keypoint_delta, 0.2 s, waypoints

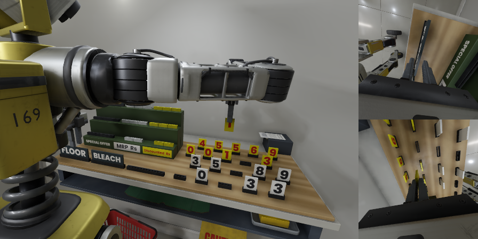R 216 195 696, 0 100 0, -27 0 -96, 5. L -431 306 677, 0 100 0, 28 0 96, 22. Base. Camera 399, 1 28 96, 100 -2 0

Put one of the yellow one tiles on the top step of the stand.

R456474522499500497501500506 L500500500 B500500500
